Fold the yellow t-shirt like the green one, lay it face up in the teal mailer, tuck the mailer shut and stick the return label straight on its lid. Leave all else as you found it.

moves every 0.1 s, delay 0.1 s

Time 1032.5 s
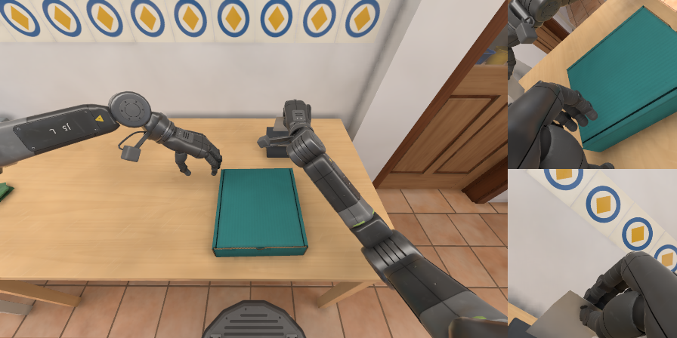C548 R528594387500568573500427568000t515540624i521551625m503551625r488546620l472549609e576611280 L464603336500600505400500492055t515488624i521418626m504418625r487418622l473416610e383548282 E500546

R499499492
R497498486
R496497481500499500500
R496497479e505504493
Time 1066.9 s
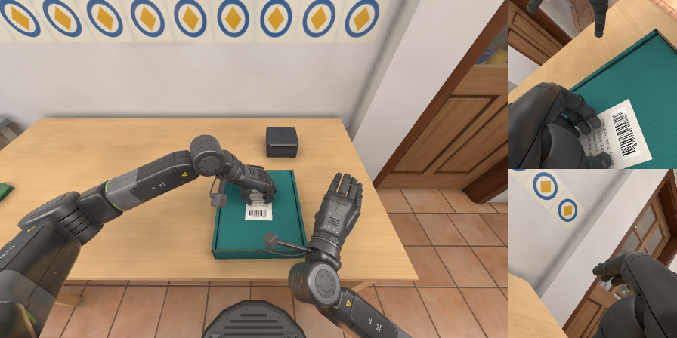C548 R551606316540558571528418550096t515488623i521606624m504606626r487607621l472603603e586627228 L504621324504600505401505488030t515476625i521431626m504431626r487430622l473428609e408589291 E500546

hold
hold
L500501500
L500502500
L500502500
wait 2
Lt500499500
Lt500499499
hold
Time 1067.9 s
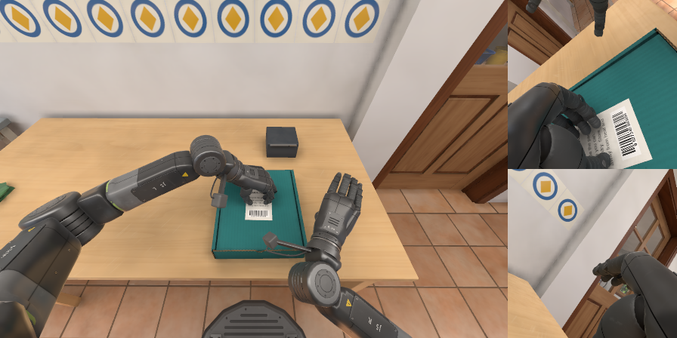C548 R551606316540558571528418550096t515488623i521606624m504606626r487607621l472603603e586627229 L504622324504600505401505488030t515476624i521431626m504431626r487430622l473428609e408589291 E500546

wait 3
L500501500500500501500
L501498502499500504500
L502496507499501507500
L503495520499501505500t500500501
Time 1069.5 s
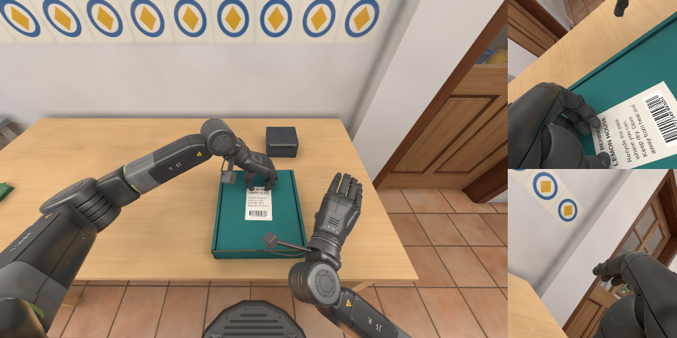C548 R551606316540558571528418550096t515488623i521606624m504606626r487607621l472603603e586627228 L505621336497600503401497488030t515476625i521431626m504431626r487430622l473428609e416585297 E500546

hold
L500500499
L500501499
L499502500
L499502500
L499503500500500501500
hold
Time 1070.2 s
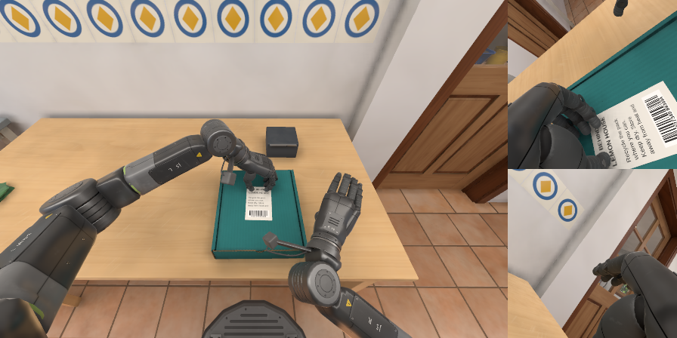C548 R551606316540558571528418550096t515488623i521606624m504606626r487607621l472603603e586627229 L505621336497600504401498488030t515476625i521431625m504431626r487430622l473428609e416586297 E500546

Li499499500
L499502500
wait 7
Li500498501
hold
hold
hold
hold
hold
Li500498500
hold
hold
hold
hold
hold
Li500498501
hold
hold
hold
Li500497500
hold
hold
L499495500t500503500i500494501m500497500r500497500l500497500
L499489500t500509500i500487501m500491500r500492500l500492500
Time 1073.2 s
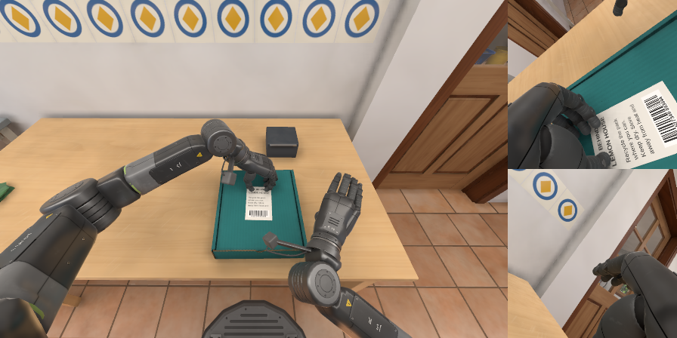C548 R551606316540558571528418550096t515488623i521606624m504606626r487607621l472603603e586627229 L505621336497600503401497488030t515476625i521430625m504431626r487430622l473428609e416585297 E500546

L499484500t500514500i500485500m500486500r501488500l500488500
L497483499t500516500i500486499m500484500r500484500l500485499
L491483497501500499500t500517499i500487499m500483499r500484500l500485497
L484484495t500518500i500486500m500483500r500484499l500486496
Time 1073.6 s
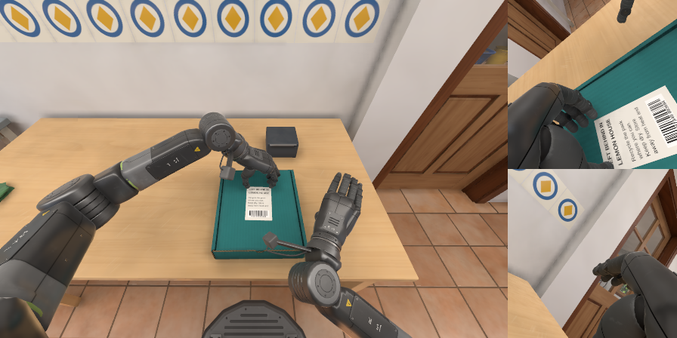C548 R551606316540558571528418550096t515488623i521606624m504606626r487607621l472603603e586627228 L504615336497600504401497488064t515492625i521412625m504414626r487414622l472411609e414582297 E500546

L477485493t500517499i500485499m500483500r500486500l500487494
L473485491500501499500t500511498r500491500
L470486490r500493500
L470487489500501500500i500499500r500495500
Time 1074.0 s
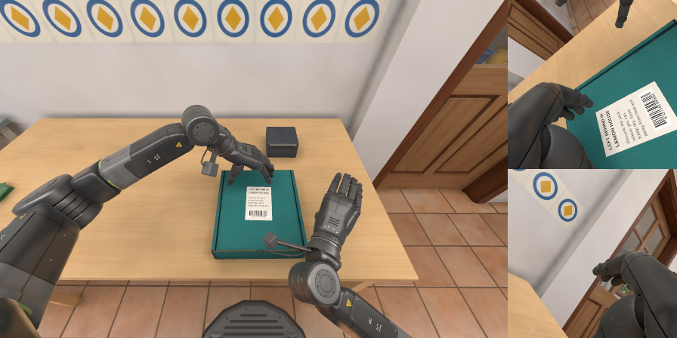C548 R551606316540558571528418550096t515488623i521606624m504606626r487607621l472603603e586627228 L494609333498600505401499489096t515511623i521395624m504395626r487397622l472397603e405580293 E500546

L472488490500501500500m500499500
L473488490t500501500
L474489489
L475489488500500500500
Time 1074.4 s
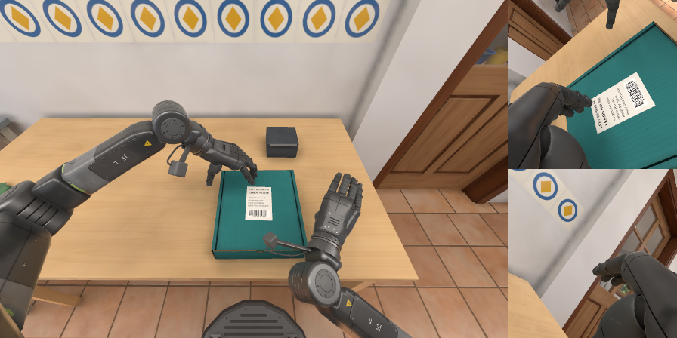C548 R551606316540558571528418550096t515488623i521606624m504606626r487607621l472603603e586627228 L483604329498600505400499490096t515512623i521395625m504394626r487393622l472396602e395578288 E500546

L475490488
L476491489500501499500
L477493489
L478494489
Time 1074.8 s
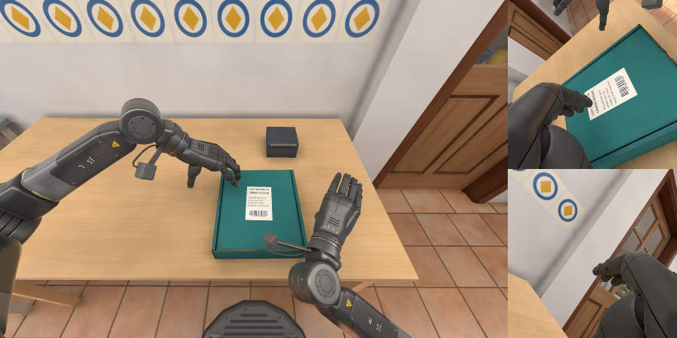C548 R551606316540557571528418550096t515488623i521606624m504606626r487607621l472603603e586627229 L472601324500600506400500491096t515512623i521396625m504394626r487393622l472396602e386576280 E500546

L480494489
L482495490
L484496491
L487497492
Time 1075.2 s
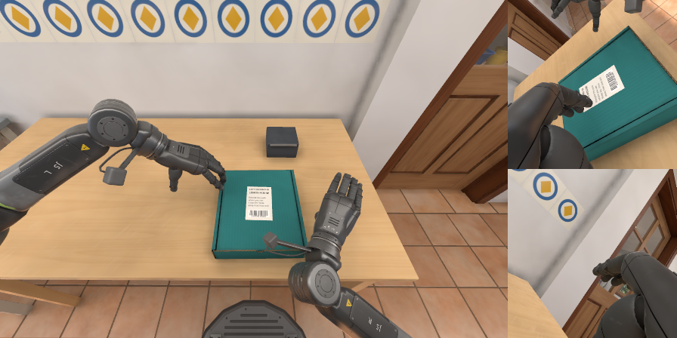C548 R551606316540557571528418550096t515488623i521606624m504606626r487607621l472603603e586627229 L464599320500600506400500491096t515512623i521396625m504394626r487393622l472396602e380573274 E500546

L493498496
L498499499
hold
hold
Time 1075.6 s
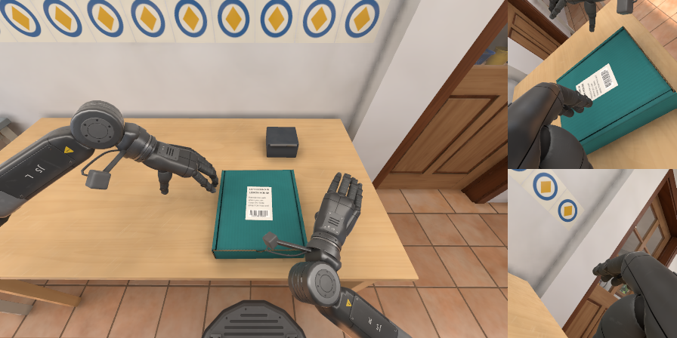C548 R551606316540557571528418550096t515488623i521606624m504606626r487607621l472603603e586627229 L461598318500600506400500491096t515512623i521396625m504394626r487393622l472396602e379573272 E500546

hold
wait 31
R506496499501502500500 L495497498
R512493499502504499500 L490494496
R517490498502506499500 L485491495
